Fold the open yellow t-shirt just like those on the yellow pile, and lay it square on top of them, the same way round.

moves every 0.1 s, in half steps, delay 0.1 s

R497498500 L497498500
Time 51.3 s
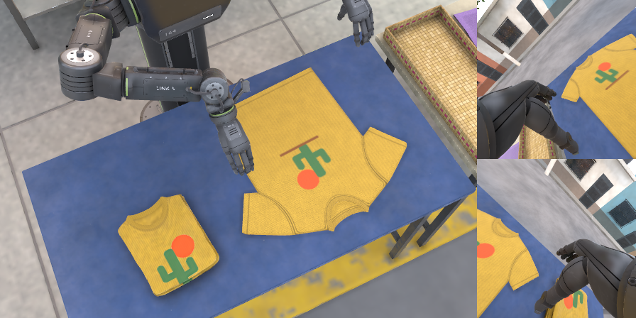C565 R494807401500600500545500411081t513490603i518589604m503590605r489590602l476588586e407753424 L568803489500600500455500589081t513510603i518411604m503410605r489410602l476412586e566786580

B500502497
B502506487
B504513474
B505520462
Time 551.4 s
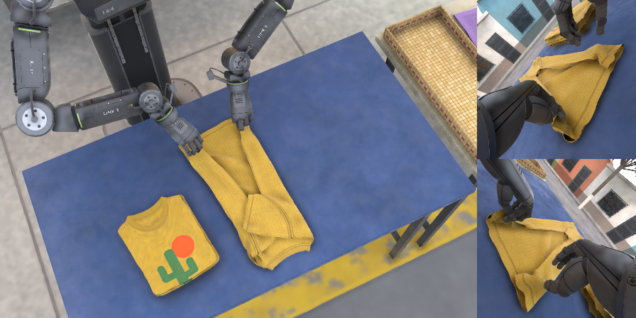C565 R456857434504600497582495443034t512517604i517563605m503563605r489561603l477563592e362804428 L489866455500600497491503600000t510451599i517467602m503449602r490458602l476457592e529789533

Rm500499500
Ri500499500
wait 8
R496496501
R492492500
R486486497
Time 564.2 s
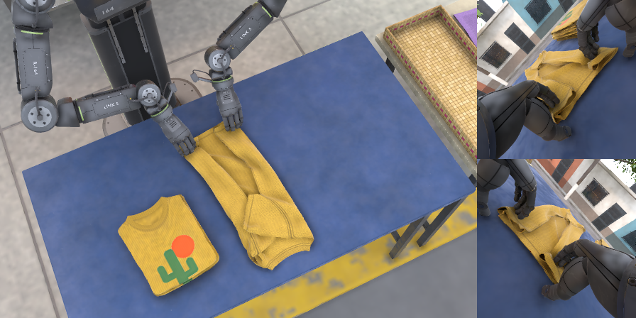C565 R450870442507600493569490429046t512510604i517569606m503569605r489569602l477570592e359814438 L481870460502600492473508596046t512490604i518432605m504432605r489431602l477430592e524798534

R499504499t500506500i500495499m500495500r500495500l500494500 Lt500494500i500505500m500505500r500505500l500505500
R500504497t500505500i500495500l500494500 L500502497499500499500t500495500
R501506496499500499500i500495500m500495500r500495500l500494500 L500502494496500499500i500505500m500505500r500505500l500505500
R503506494i500495500m500495500r500495500l500494500 L501504493t500495500i500504500m500505500r500505500l500505500
R503506494497500497500t500505500i500494500m500495500r500495500l500494500 L501504493496500499500i500504500m500505500r500506500l500505500
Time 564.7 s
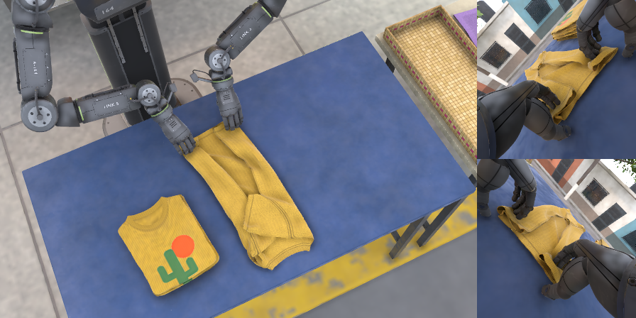C565 R450870442507600493570490429041t512511605i517565606m503564605r489564602l476564592e359814438 L481870460502600491473509596040t512489604i517437605m504436605r489436602l477435592e524798533

R503506494496500496500i500494500m500495500r500495500l500495500 L503504492494498497500t501494500i500504500m500505500r500506500l500505500
R504506493496500496500i500494500m500495500r500495500l500495500 L503504492493498499500i500504500m500505500r500506500l500505500
R504506493496500496500i500494500m500495500r500495500l501495500 L503506492492500497500t501493500i500504500m500505500r500506500l500505500
R506508492494500494500i500493500m500495500r500495500l501495500 L503506492492500497500t501493500i500504500m500505500r500506500l500505500
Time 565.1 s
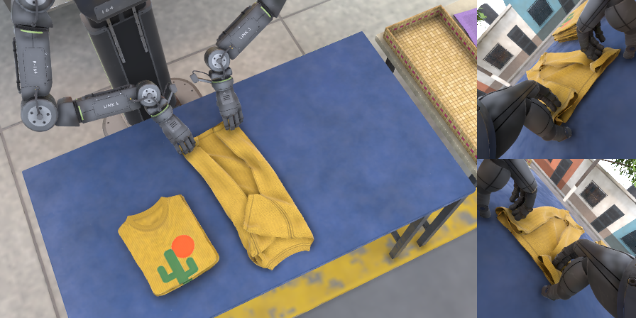C565 R451870441509599492569488429037t512509605i517560606m503558605r489558602l476557592e359814438 L481870459503599489472511595037t512491605i517441605m504442605r489443602l477441592e524798533

R504508493494502494500i500493500m500495500r500495500l500495500e501502501 L503506492492500497500t501493500i500504500m500505500r500506500l500505500
R506508492493502493500t501503500i500493500m500495500r500495500l500495500 L504508490492500497500i500504500m500505500r500506500l500505500
R506508492492500494500i500493500m500495500r500495500l500495500 L504508490490500496500i500504500m500505500r500506500l500505500
R507510490492500494500i500493499m500495500r500495500l500495500 L504508490489500497500i500504500m500505500r500506500l500505500
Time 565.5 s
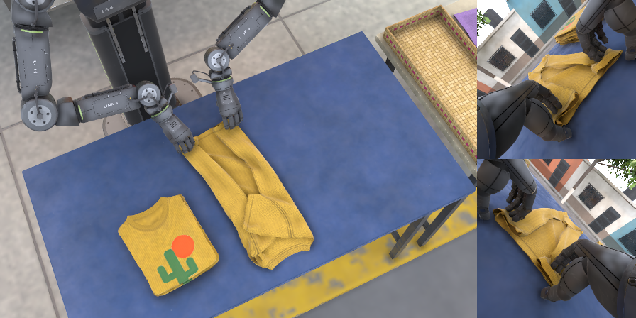C565 R451870441511599490569485429034t511506605i517553606m503552605r489551602l477550592e359814438 L481870458504599486473515595033t511492605i517446605m504448605r489450603l477447592e524799534

R504510490492500494500t501503500i500492499m500494500r500495500l500495500 L506510489489500497500i500504500m500505500r500506499l500506500
R504512490492500491500i501493499m500494499r500495500l500495500 L506510489489498497500t501493500i500504500m500505500r500506499l500506500
R506512489492500491500m500494499r500495500l500495500 L506512489487498496500t501493500i500504500m500506500r500506500l501506500
Rt501505500i500495499m500495500r500495500l500495500 L506512489i500505500m500506500l501506500
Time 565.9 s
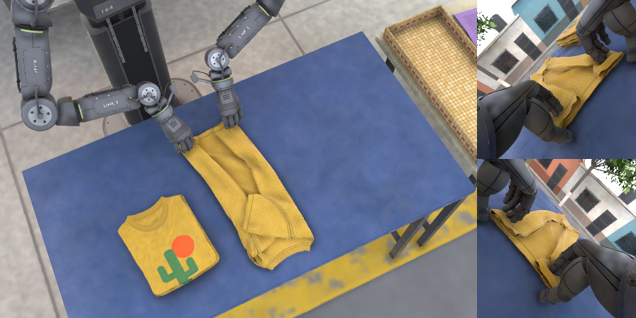C565 R452869440514598486569480430030t511502604i517544605m503545605r489545602l476544592e359814438 L482869457505598481473519594031t511496605i517451605m504454606r489458602l476454592e523800535

Rt501505500i500496499m500496500r500495500 Lt502496500i500505500m500506499
Rt501504500m500496500r500496500 Lt502495500i500505500m500505499
Rt502514500i499497499m500498499 Li500505499
Rt503531497i498491496m501495497 L504514493i500505499m500501500
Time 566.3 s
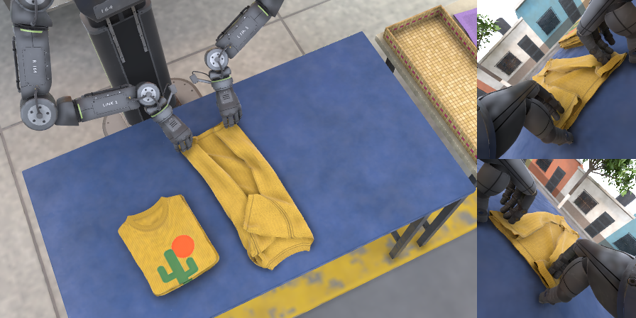C565 R452869440516598485568479430027t511500604i518539604m503540605r489540602l476540592e359815439 L482869456506598479473522594027t511498604i517456606m504461605r489462603l477460592e523800535

Rt504547489i498483490m501492494 Lt502485500i500503499
Rt506555481i498479486m501488493 Lt503470496i499509496m500505497
Rt505538481i498485489 Lt505454489i498516492m501509495
R501506496497502497500m501492496 Lt507444479i497521487m502511493
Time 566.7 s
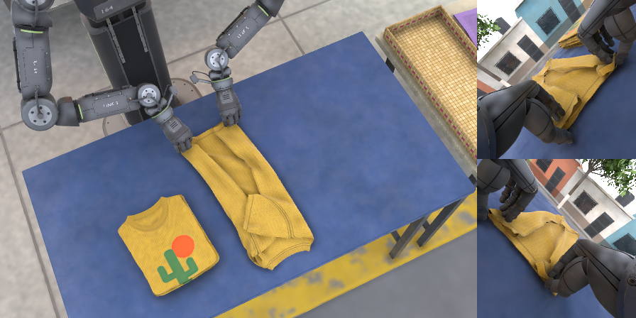C565 R452870439516598485568478430000t513521603i516532601m504534602r489538602l476539592e359815439 L482869457506598479473521594021t511496604i517462604m503463605r489462602l477460592e523800535

Rt505537481 Lt505461480
Rt505538480i497484489 Lt505460479i497518488
hold
Rt506538480 Lt505460478
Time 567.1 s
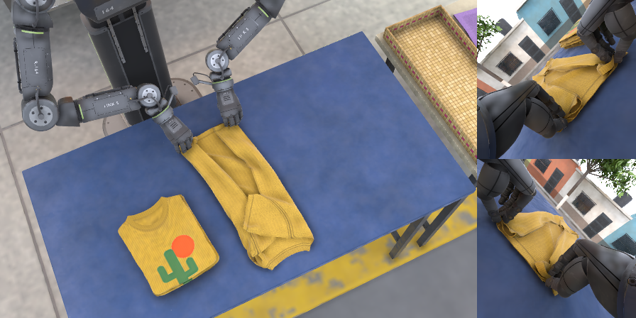C565 R453870439517597484568477430000t512523603i517533602m504534602r489538602l476539592e359815439 L482870456506597478473523593000t513477603i517465603m504467603r489462602l477460592e523801535

Rt506537480 L500504497t505460478
R499498496 L500498497
R499492496 L501492496
R499482496 L500482494m501507495
R499472499 L500472497
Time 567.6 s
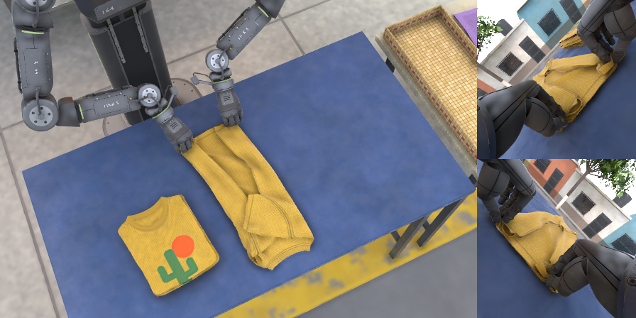C565 R453870439517597483568476430000t512524603i517534602m504534603r489538602l476539592e359815439 L482870456506597477473523593000t513476603i517465603m504467603r489462602l477460592e523801535

R500462500499500499500 L499464499499500499500t505461478
R500458500 L501458499e513480499
R501460499497500497500 L503460497496500499500e511480497
R503464497 L501466496
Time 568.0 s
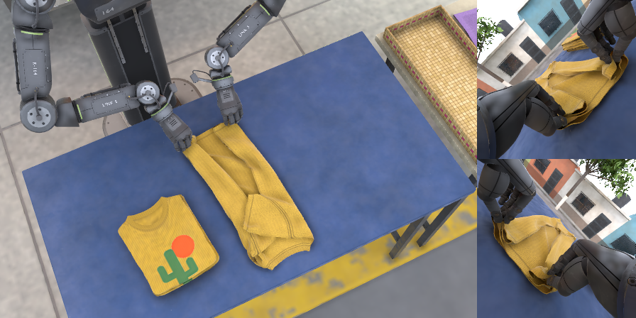C565 R453864438517597483567476430000t511525603i517534602m504534603r489538602l476539592e358814438 L483865455507597477473524593000t513474603i517464603m504467603r489462602l477460592e524799536

R501472496 L501476499
R500480497 L501482499
L500488500
hold
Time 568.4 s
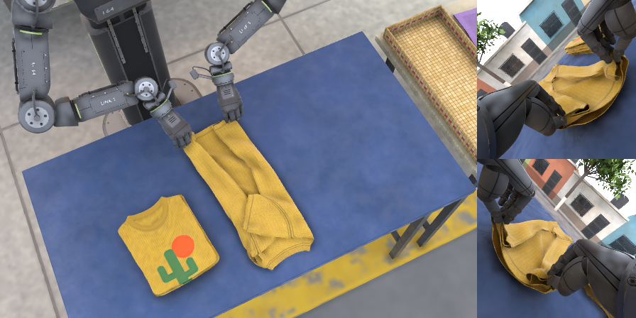C565 R454859437518597482567475430000t511526603i517534602m504534603r489538602l476539592e358813437 L483860454507597476473525593000t513474603i518464603m504467603r489462602l477460592e526796536

hold
hold
hold
hold
hold
Rt507535480
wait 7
R501492499 L501494499
R503486494499500499500e506490489 L504486496499500499500
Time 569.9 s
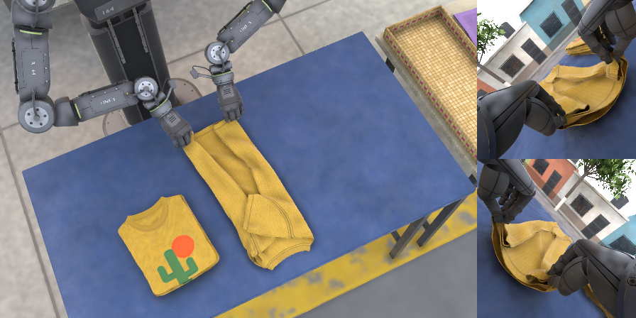C565 R454859437518597482567475430000t510527602i517534602m504535603r489538602l476539592e358813437 L483859454507597475473526593000t513474603i518463604m504467603r489462602l477460592e526796536

R506476489497500497500 L509476489
R509468483 L513468485496500499500
R511460477496500496500 L516460479496500499500
R514452472496500496500 L519454476493500499500
